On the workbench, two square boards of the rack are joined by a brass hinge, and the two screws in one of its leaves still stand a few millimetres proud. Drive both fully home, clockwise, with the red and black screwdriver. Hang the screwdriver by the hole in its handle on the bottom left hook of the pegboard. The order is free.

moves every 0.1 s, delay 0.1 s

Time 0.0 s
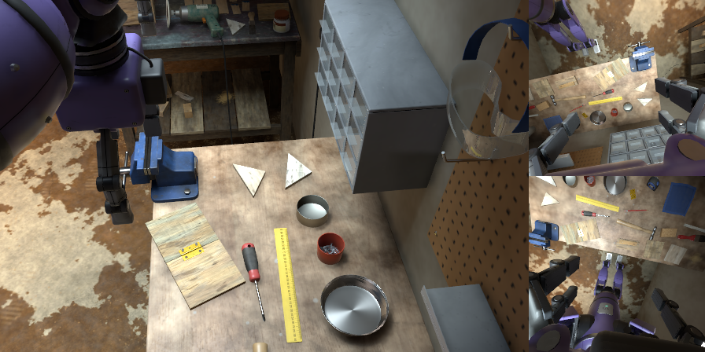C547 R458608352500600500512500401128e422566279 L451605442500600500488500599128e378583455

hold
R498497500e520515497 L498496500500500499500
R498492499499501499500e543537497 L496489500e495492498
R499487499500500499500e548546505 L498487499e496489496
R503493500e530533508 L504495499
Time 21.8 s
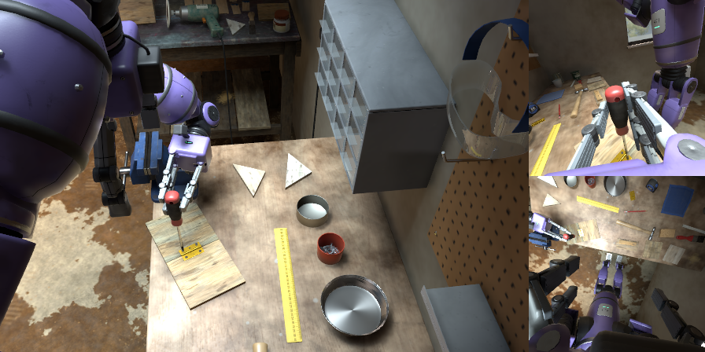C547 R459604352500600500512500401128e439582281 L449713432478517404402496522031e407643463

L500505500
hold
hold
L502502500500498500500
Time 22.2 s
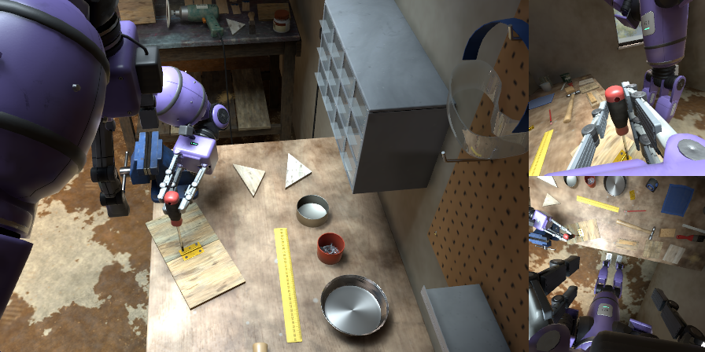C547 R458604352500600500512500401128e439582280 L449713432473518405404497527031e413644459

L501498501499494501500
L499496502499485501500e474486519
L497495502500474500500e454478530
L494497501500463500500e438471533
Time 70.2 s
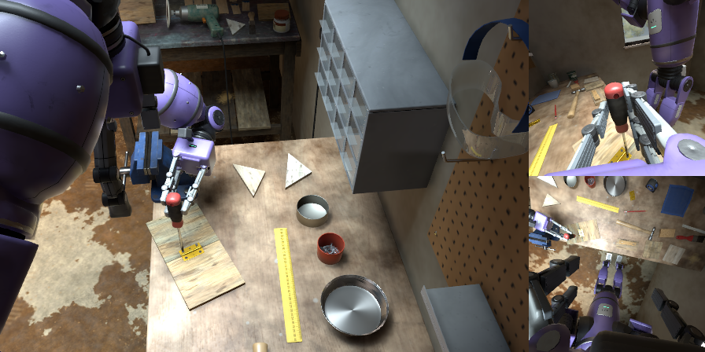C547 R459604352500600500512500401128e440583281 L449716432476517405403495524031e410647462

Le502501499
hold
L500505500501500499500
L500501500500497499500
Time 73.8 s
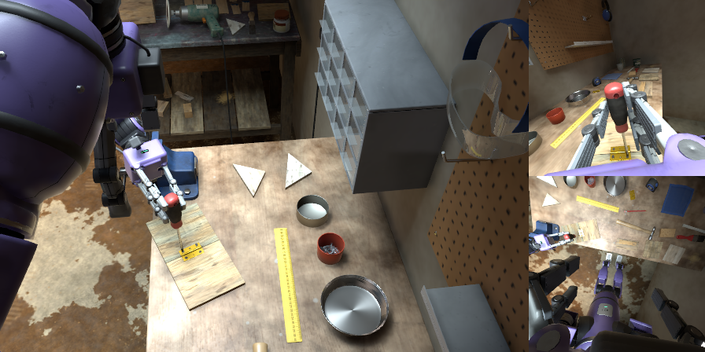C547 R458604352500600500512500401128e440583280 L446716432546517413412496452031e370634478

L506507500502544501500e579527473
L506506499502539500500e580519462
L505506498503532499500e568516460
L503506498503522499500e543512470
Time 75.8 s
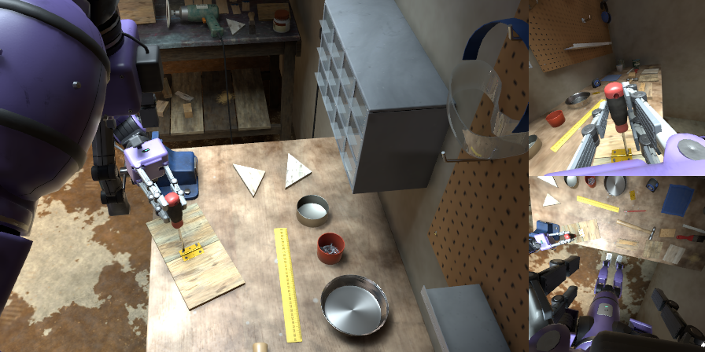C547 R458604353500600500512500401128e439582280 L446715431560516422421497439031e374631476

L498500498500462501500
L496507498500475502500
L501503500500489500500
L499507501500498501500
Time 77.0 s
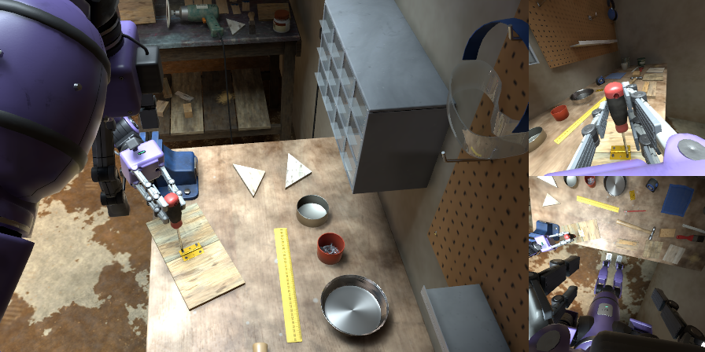C547 R458604352500600500512500401128e440582280 L446716432551517416415496448031e369632478

L506506500503544501500e572527478
L506507499503541500500e574525468
L505507499502535500500e569521462
L504506499502526499500e552516465
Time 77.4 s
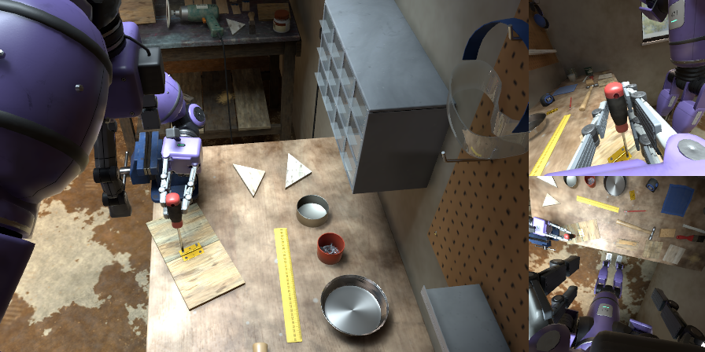C547 R458604352500600500512500401128e439582280 L449716432491517402400496508031e399643468

L502506499502515499500e527509478
L500506500502506499500e511503491
hold
hold
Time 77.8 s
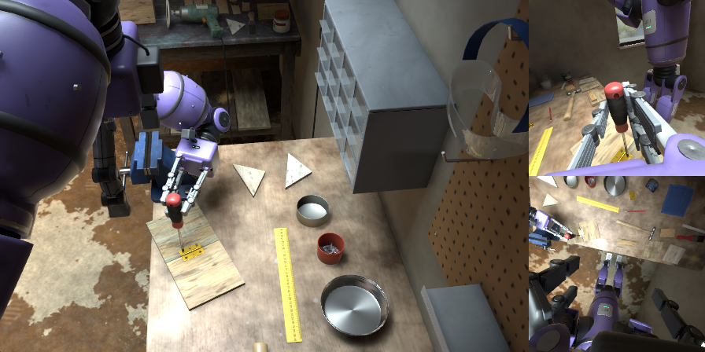C547 R458604352500600500512500401128e439582280 L449716432474517405404496526031e413647459

L501506500
hold
hold
L499498501500497499500
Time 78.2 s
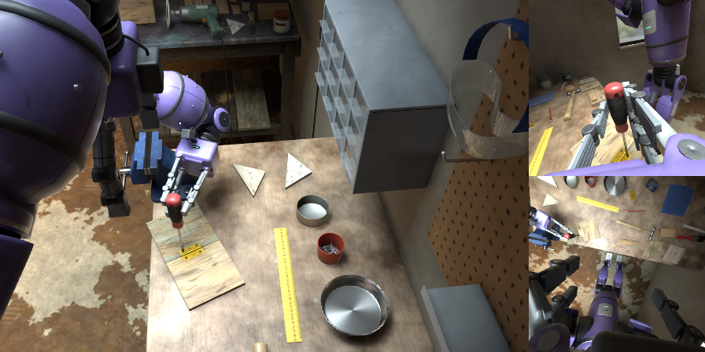C547 R458604352500600500512500401128e439582280 L449716432473517405404495526031e414647459

L499492501500492500500
L500491502500481500500
L499495503500470500500
L497499504499459500500
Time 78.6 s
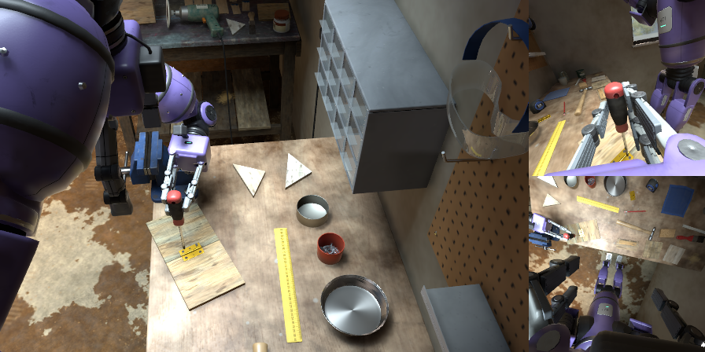C547 R459604353500600500512500401128e439582281 L450713432494517402400496506031e407641464

L498501503499452500500e417475532
L499501502500450500500
L500499502500451500500e423486515
L499500500500457501500
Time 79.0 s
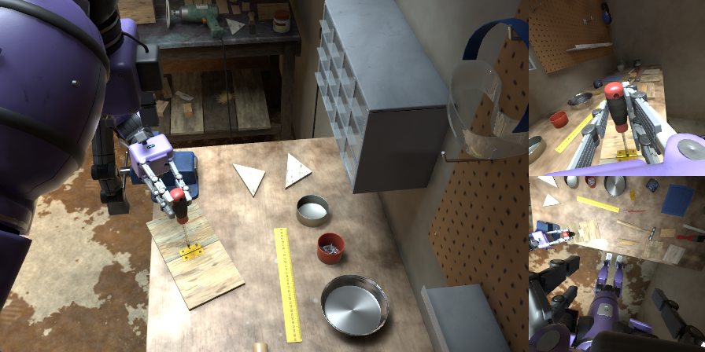C547 R458604353500600500512500401128e439582280 L450713433560515422421497439031e375630476

L499500499500463502500
L501500498499467501500
L501501498499467500500
L502502499500466500500
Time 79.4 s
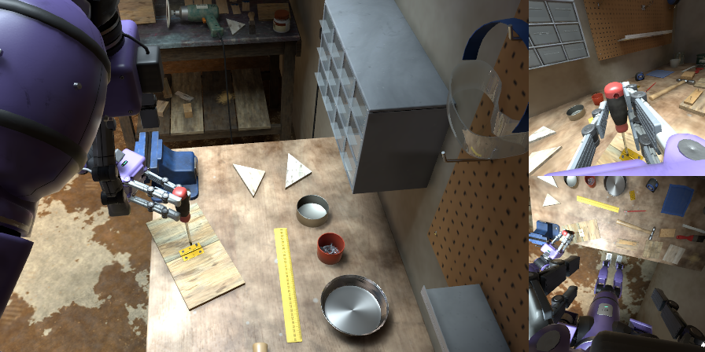C547 R458604352500600500512500401128e439582281 L450712432593516466466496406031e360628478

L503502498500465501500e524530501
L505502498500461500500e535552498
L505502497500455500500e545578491
L502504498500462501500e538577485
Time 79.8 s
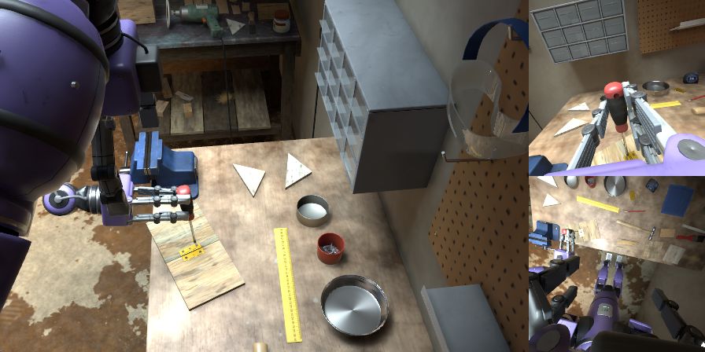C547 R458604352500600500512500401128e439582280 L452712431597516521522496402031e369642478

L500503499500476501500e522553486
L501500500500485500500e512534488
L501500499499487499500
L501501499500488499500
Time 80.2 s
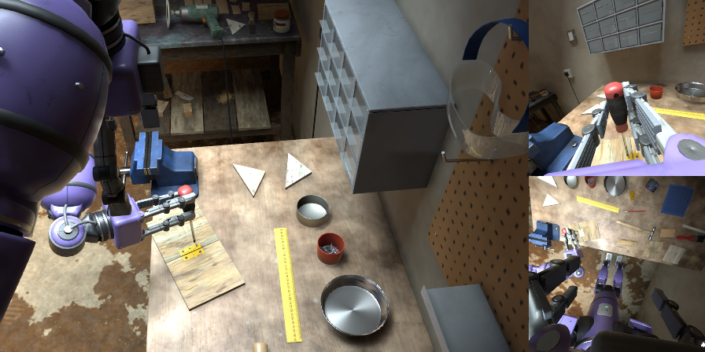C547 R458604352500600500512500401128e439582280 L452713431583517553555496416031e381666473

L503501497500488500500e510531486
L504500496500488500500e488551484
L503500498500488500500e471565478
L501499500500486499500e465573466
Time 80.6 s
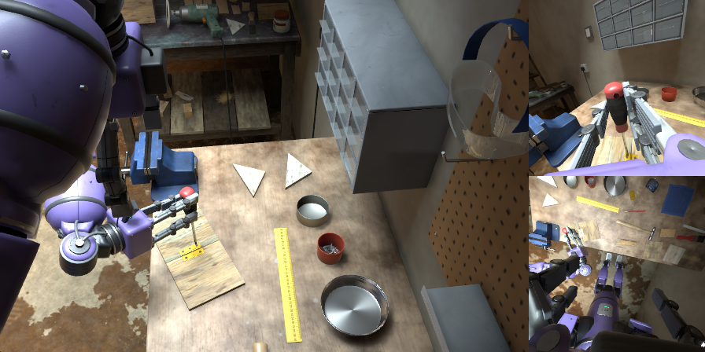C547 R459605352500600500512500401128e439582280 L454713430571518568570496428031e383682467

L501499500501482498500e469581446
L501500500501479499500e479577430
L502501499501477500500e492562425
L502500498501477499500e503546424
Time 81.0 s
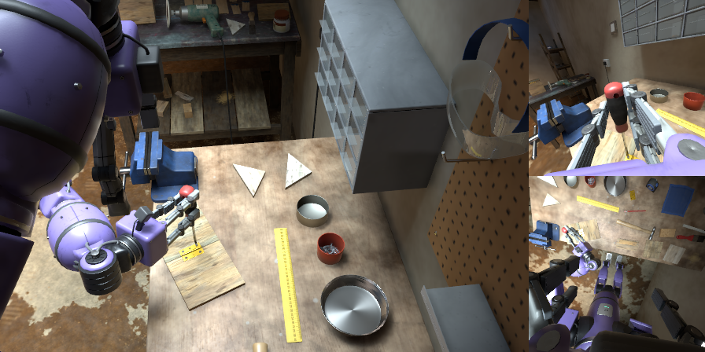C547 R458604353500600500512500401128e439582280 L454713430548519585587496451031e371715445

L502501498501474499500e513535418
L502502499501471500500e522524416
L502502498501480500500e516511441
L502503497e503505472
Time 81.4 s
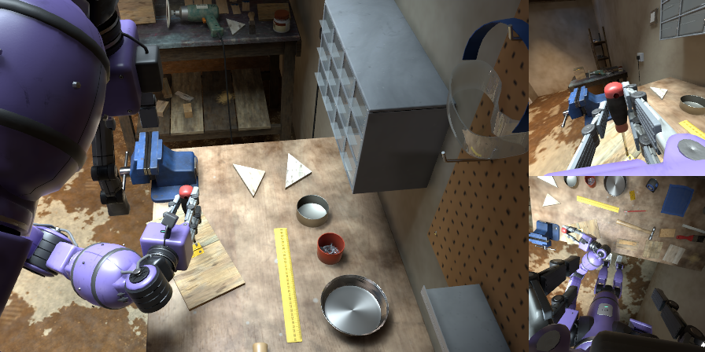C547 R458604352500600500512500401128e439582281 L455714430511519598599496490031e377731410

L501503499500500499500e495503487
L499505499499502500500e492504488
L498506499498510501500e475508490
L498507499498520502500e454511496
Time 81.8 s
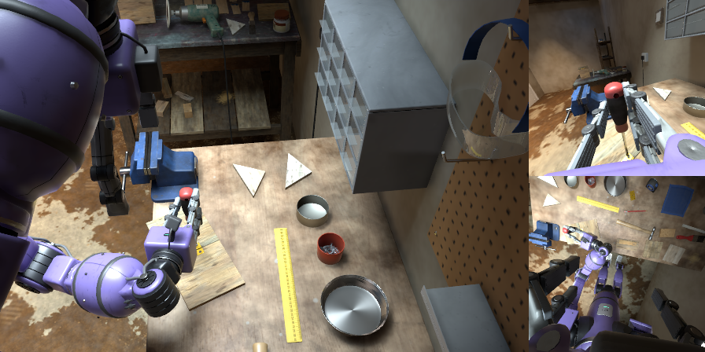C547 R458604352500600500512500401128e439582280 L455715429512517598599495489031e376732400

L497507501498528502500e441507514
L496507503498532502500
L496507504499533503500
L498507504500533503500
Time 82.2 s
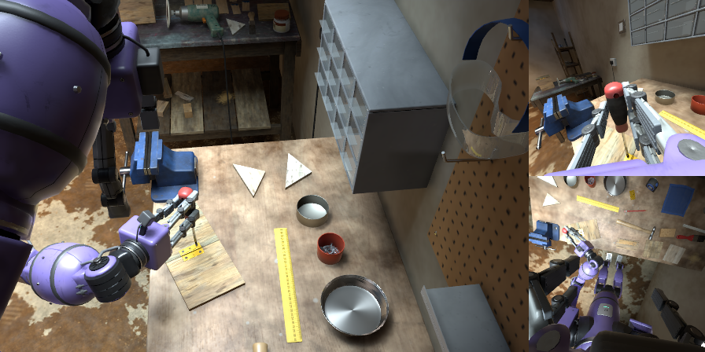C547 R458604352500600500512500401128e439582280 L453715430551517584586493449031e353735407

L499506503501532504500
L498506503501533503500
L498506503502535503500
L498506504502538503500
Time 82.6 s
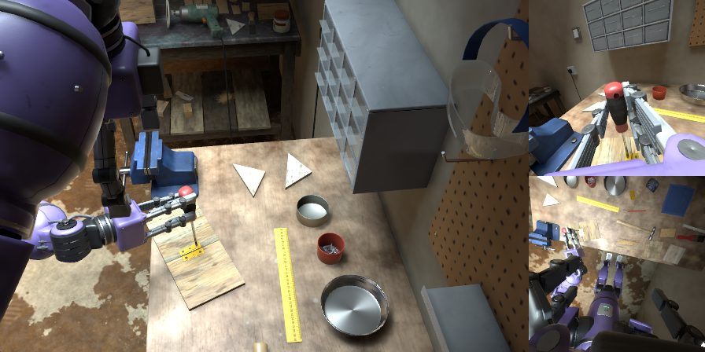C547 R458604352500600500512500401128e439582280 L452715432586517549551493414031e327721434

L499506504501537503500
L500506504501536503500
L500507504502534503500
L501507504502532503500
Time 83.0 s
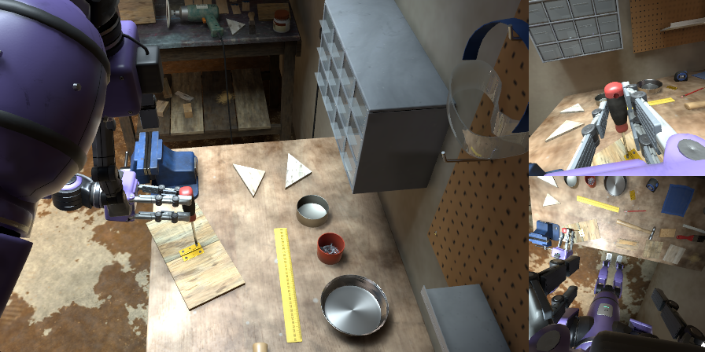C547 R458604352500600500512500401128e439582280 L452715433599516497497495400031e312691458

L501507504502532503500
L501507504502534503500e525493515
L502508504502536502500e541495519
L503507504502538502500
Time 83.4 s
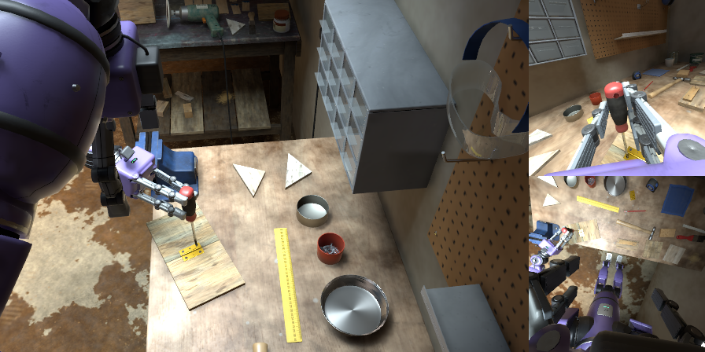C547 R458604352500600500512500401128e439582280 L453715435584516448448495414031e317686462

L504507503503538501500
L504507503503537501500
L505506502503537501500
L505506501503536500500
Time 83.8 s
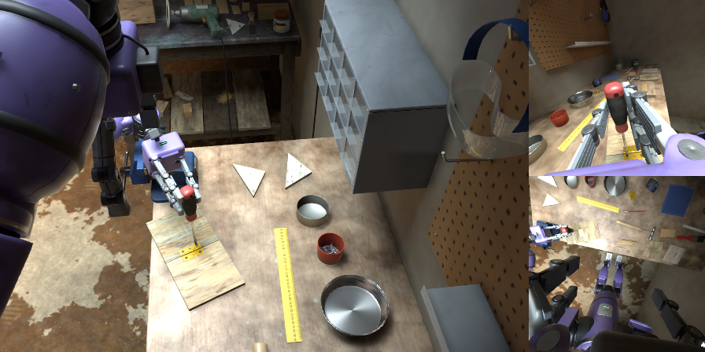C547 R458604352500600500512500401128e439582280 L454715437542516411410495456031e345685470

L505507500503536500500
L504506500503531499500
L503506499503520499500
L501506500503510499500
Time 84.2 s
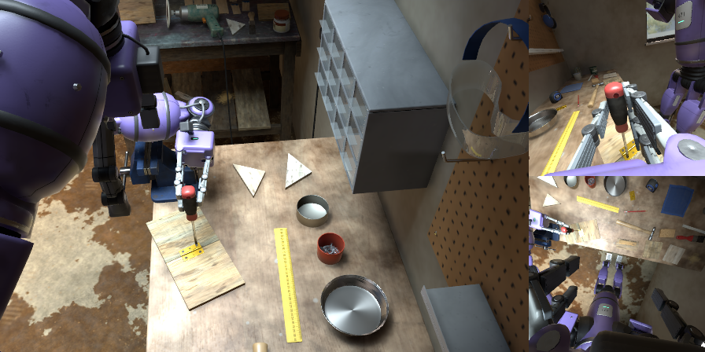C547 R458604352500600500512500401128e439582280 L457715437496517401400495503031e381686465

L500506500502507499500
L500506500502507499500e518493495
L502506497501509499500e521482497
L502506497501509499500e524474500
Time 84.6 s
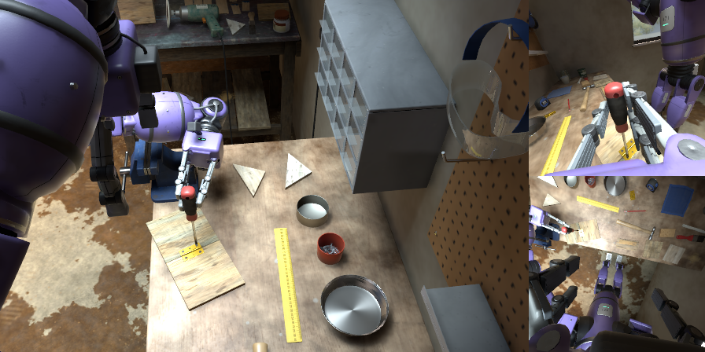C547 R458604352500600500512500401128e439582280 L457715437485517403401496514031e391683462

L501506500502506499500e522473501
L501506502502504499500e516478499
L500506502502503499500e513483498
L500505502e507489500
